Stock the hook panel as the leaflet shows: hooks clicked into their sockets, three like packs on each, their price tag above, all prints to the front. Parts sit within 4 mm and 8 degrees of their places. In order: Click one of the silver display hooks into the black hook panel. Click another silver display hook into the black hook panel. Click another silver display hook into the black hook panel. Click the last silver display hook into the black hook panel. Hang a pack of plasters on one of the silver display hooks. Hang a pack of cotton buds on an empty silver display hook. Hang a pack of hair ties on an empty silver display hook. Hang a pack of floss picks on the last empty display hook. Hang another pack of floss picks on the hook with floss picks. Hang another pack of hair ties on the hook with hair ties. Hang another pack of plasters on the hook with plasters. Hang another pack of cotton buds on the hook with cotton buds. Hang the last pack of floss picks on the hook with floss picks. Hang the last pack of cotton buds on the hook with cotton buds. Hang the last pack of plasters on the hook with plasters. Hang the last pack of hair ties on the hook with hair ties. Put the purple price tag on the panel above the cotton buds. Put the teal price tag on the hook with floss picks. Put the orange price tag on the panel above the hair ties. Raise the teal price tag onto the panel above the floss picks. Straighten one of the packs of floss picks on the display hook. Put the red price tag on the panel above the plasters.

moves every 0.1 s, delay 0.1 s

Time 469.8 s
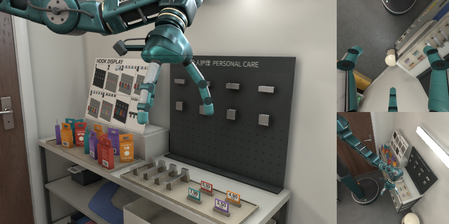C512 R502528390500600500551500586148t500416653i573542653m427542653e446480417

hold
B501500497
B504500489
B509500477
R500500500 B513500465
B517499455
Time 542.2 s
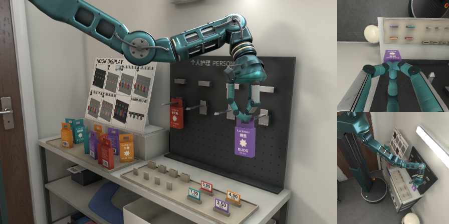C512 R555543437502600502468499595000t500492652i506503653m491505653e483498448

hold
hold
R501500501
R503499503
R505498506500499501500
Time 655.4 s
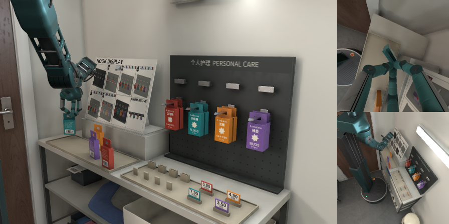C512 R390572570482591537577489563000t500493652i509505653m494504652e412522494

R509488495530473505500
R512483493531475504500
R516477490533476502500
R522472487534478500500
R528469483535479498500
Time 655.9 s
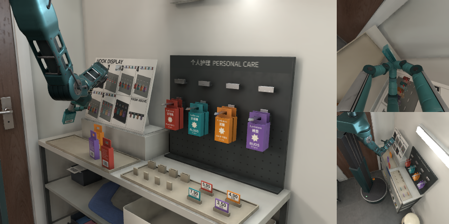C512 R395563568451558564543453577000t500493652i509505653m494504652e418530481

R532467479535481496500
R536466474535482493500
R540467470535484489500
R543469466535486485500
R546472462533487481500
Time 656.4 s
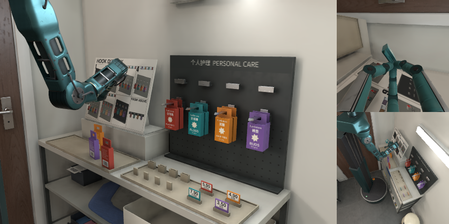C512 R412544556431521569513410541000t500493652i509505653m494504652e424534468

R549477459531489478500
R550482457528491475500
R551487456523493472500
R551492455518495470500
R551496455513497469500
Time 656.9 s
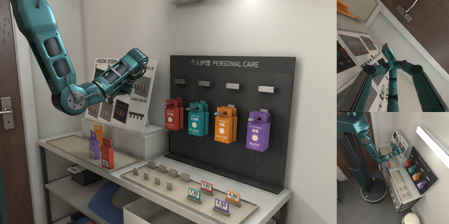C512 R438533534425517564468406488000t500493652i509505653m494504652e429535458

R552500456508499469500
R552503456503500469500
R552505456499501470500
R552506456494503473500
R552507456490504475500
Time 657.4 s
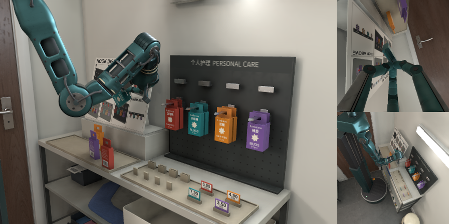C512 R466534509442548566424440477000t500493652i509505653m494504652e436534451

R552508457486505477500
R552508457482507479500
R552509460478508482500
R551511464472509484500
R546510475469509487500
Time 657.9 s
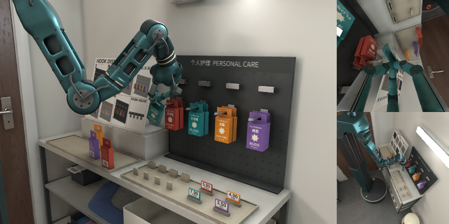C512 R495539486474582551404471498000t500493652i509505653m494504652e444531449

R536508489469507490500
R524505501471505492500
R513501509476504494500
R506499510483503495500
R503499506491501496500
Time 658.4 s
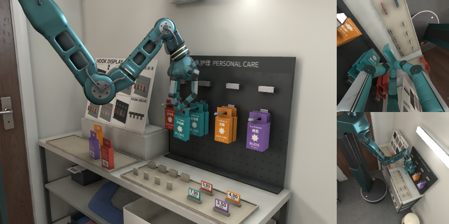C512 R512544478493600505402492518000t500493652i509505653m494504652e451527460

R501499502496500498500
hold
hold
R500500501
hold
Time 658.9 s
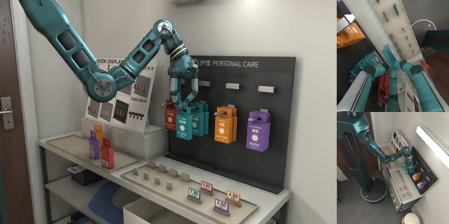C512 R513543479497600496402497520000t500493652i509505653m494504652e451526463

hold
R504499505498500501500
R508498510496500501500
R513498515497500501500
R515499517
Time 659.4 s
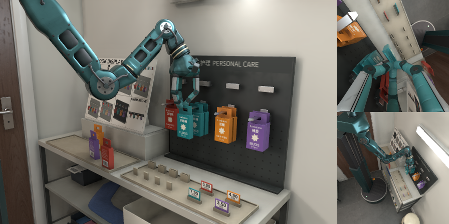C512 R514543482496600494402497520000t500493652i509505653m494504652e452524465

R511500513
R506500507
R502500502
hold
hold
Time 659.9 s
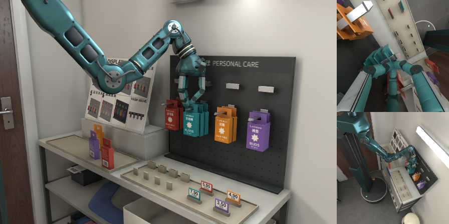C512 R519543487495600492402497520000t500493652i509505653m494504652e456521468

hold
R501500501
R502500501
hold
Ri487493493
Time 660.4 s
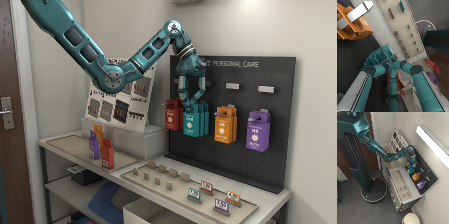C512 R519543487495600493402497520000t500493652i509505653m494504652e456521468

Rt500503498i492495495m505497496
R500501500t500495500i500500498m497502499
Rt500490500i505503499m492505500
R500500500t500490501i506503499m491505501
Rt500490502i506503500m492505502
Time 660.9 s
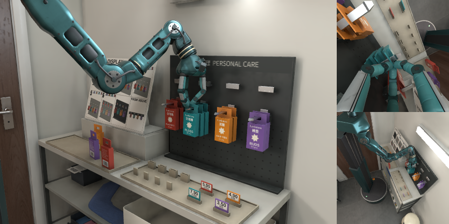C512 R519543487495600493402497520006t500489651i511506652m491505651e456521468

Rt500493502i503502501m497502501
hold
hold
hold
hold
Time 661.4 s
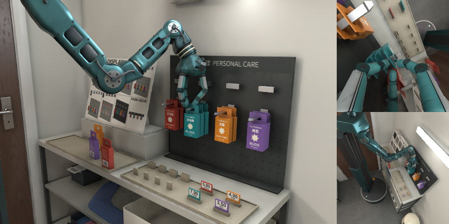C512 R519543487495600493402497520020t500481652i516509653m484509653e456521469

R500497500
R500493499501502499500
R499490498504507497500t500501501
R497489497507513494500t500500499i501501500m498501500
R496491497511520492500
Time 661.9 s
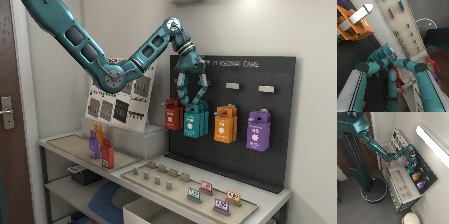C512 R519540487497600495403498524022t500479653i516509653m484509652e456521468

R496492498515526489500t500500499
R495492501519529488500
R495492506523529488500
R495491511526528489500
R494490514527527489500
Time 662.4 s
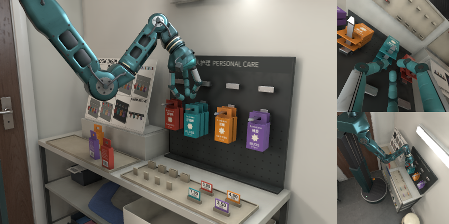C512 R518535488521595522424501565024t500480652i517510653m483510653e450526464

R493489517529525491500
R492488518531524492500
R491487519532523494500
R490487519533523496500
R489488518534522499500
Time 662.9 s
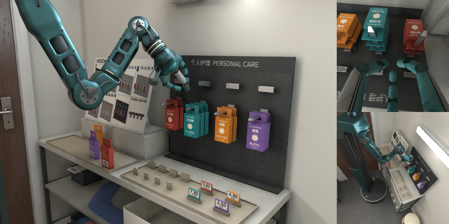C512 R514529498552568551459468585024t500480652i517510653m482510653e439532460

R487489517535521502500
R485491515535521504500
R484494513534521507500
R482497512533520510500
R481501510533520512500
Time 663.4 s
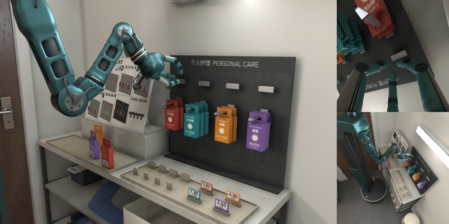C512 R508522507573535558492419559024t500480652i517510653m482510653e428536456

R480507508531521515500
R478512506530521518500
R476517505528521521500
R474521505526521523500
R471525504523522525500
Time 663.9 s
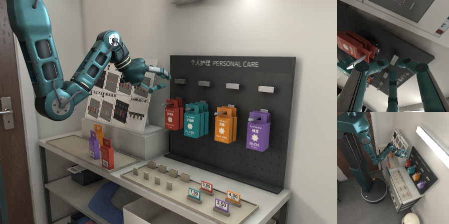C512 R496527511585530544532405502024t500480652i517510653m482510653e419538452

R468529503520522526500
R465531503518522528500
R462533502516523529500
R459534502513523530500
R456534502511524531500
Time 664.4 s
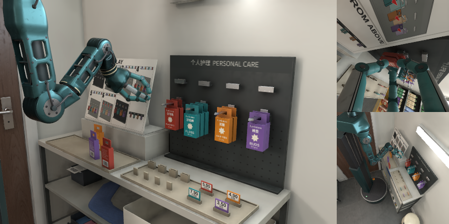C512 R478543512578558524561438451024t500480652i517510653m482510653e413539447

R452532502509525531500
R450530503507525531500
R450527504505526531500
R450525505504527530500
R452521507502527528500
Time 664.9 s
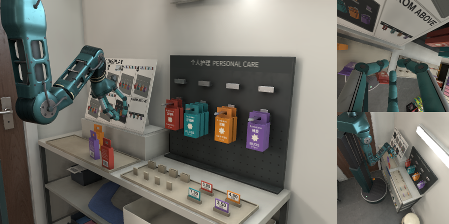C512 R451561513542591507552482417024t500480652i517510653m482510653e411539444

R456517508501525525500
R466512509501521520500
R476508508501516515500
R486504505501509509500
R494501502501504504500
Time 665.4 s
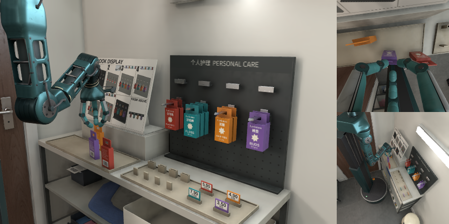C512 R430569517503600499517499402024t500480652i517510653m482510653e410539444

R498501500
hold
hold
hold
R500503500
R501508499
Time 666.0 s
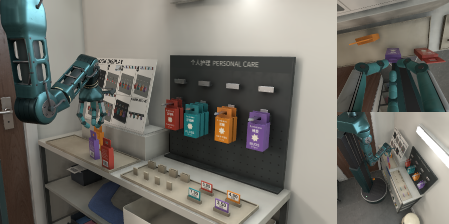C512 R428570518500600500514500401024t500480652i517510653m482510653e410539444

R501513499500499499500
R500516499
R500513500
R500506500
R500502500
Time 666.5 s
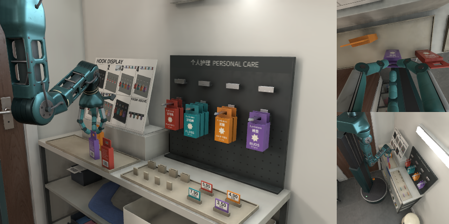C512 R428576518501600500515500401024t500480652i517510653m482510653e409539441

hold
hold
Rt500502500i497498499m503499500
Rt500504500i495497499m504497500
Rt500504500i495497500
Rt500504500i496498500m505497500
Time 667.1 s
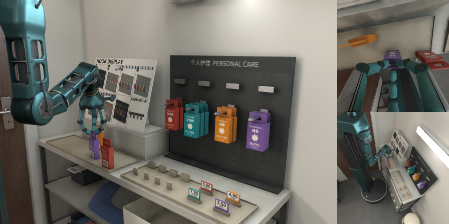C512 R428576518501600500515500401019t500482652i515509652m484509653e409539441

Rt500504500i496498500m505497500
Rt500504500i495497500m505497500
Rt500504500m505497500
Rt500504501i495497500m505497500
Rt500505500i499500499m501500499
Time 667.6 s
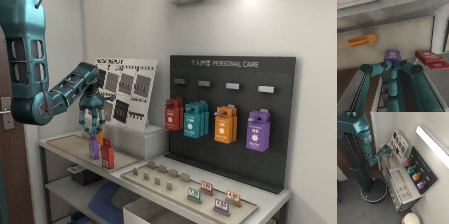C512 R428576518501600500515500401006t500488652i509505653m490506653e409539441

Rt500506500
Rt500502499i497498499m505497498
Rt500504497i492495496m510494495
Rt500506496i488493494m514492493
R500499500t500509495i487493492m515491491
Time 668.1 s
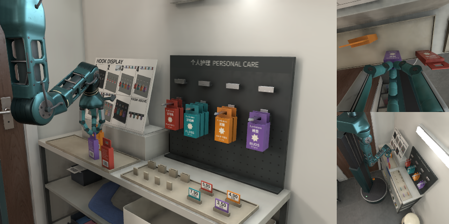C512 R428576518501600500515500401003t500491653i508504653m490506654e409539441

R500491500i488493493
R501482500
R504476499500500499500
R509474498499500497500
R520482494497500493500
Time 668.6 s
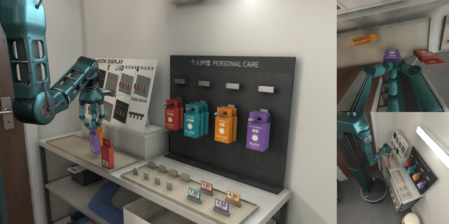C512 R429570517501600500515500401000t500492652i506504652m491505653e410539443

R531494488495500490500
R544499481493499486500
R553499475491498483500
R558497470490498482500
R559494467488497481500
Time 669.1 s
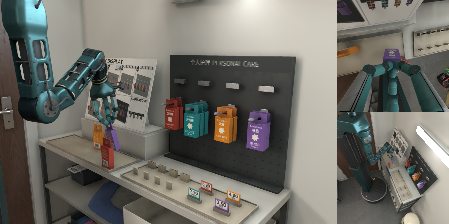C512 R448565509522597491515488402000t500492652i506504652m491505653e411539446

R558491465485495482500
R556489463483494483500
R554487461482494484500
R552485459481493485500
R550482458479491487500
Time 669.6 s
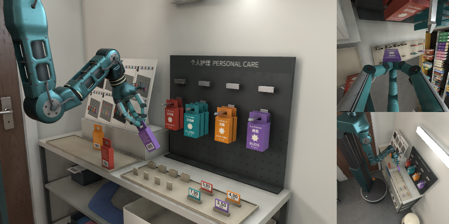C512 R479560490551581471515458411000t500492652i506504652m491505653e414539448

R549480456477490488500
R547478456475488490500
R547477456473487493500
R547476455470485496500
R546477455468483499500
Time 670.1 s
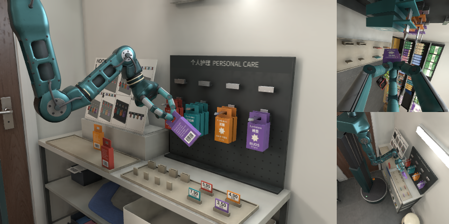C512 R506548466572552455519422440000t500492652i506504652m491505653e420538450

R543480457468481504500
R541482458468480508500
R539486461468478512500
R536491465469477516500
R532496469472477519500
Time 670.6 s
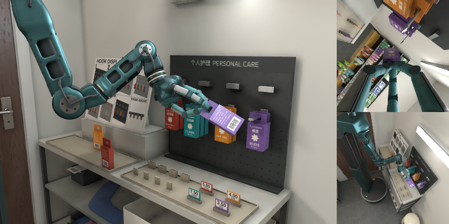C512 R529538443585534459538407501000t500492652i506504652m491505653e433535450

R529500472475477521500
R526503475477476523500
R523505478479476524500
R519506482481475525500
R516507485483474526500
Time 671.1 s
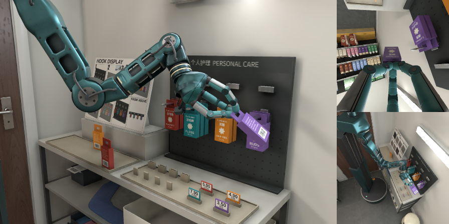C512 R544539429582553478555441559000t500492652i506504652m491505654e449529447

R514507489485474527500
R512506492487474527500
R511504497489472527500
R510503502491471527500
R509501509492470525500
